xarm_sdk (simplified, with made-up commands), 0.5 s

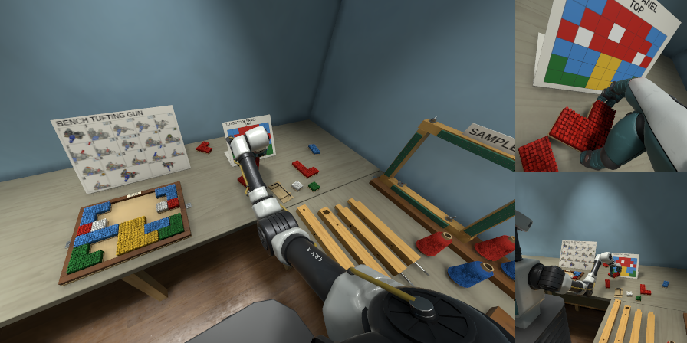R 671 -313 81, 0 0 -100, 87 -50 0, 74, tips 15 3 125, 24 92 125, 6 92 125, -10 42 56, -22 42 51. Base. Head -26 38. Camera 125 -41 600, 64 -34 -69, -43 -90 5
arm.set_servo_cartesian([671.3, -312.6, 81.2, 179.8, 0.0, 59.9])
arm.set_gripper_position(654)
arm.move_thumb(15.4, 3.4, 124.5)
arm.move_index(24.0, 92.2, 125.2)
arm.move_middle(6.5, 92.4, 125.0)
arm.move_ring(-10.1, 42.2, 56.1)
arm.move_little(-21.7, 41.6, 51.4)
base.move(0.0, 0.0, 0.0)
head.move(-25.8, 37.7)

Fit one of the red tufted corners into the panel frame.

arm.set_servo_cartesian([671.2, -314.0, 80.6, 179.8, 0.0, 60.0])
arm.set_gripper_position(522)
arm.move_thumb(16.2, 20.0, 124.1)
arm.move_index(23.6, 83.7, 125.6)
arm.move_middle(6.3, 84.7, 124.4)
arm.move_ring(-10.6, 41.8, 56.5)
arm.move_little(-21.1, 40.7, 52.1)
base.move(-0.2, 22.9, 3.3)
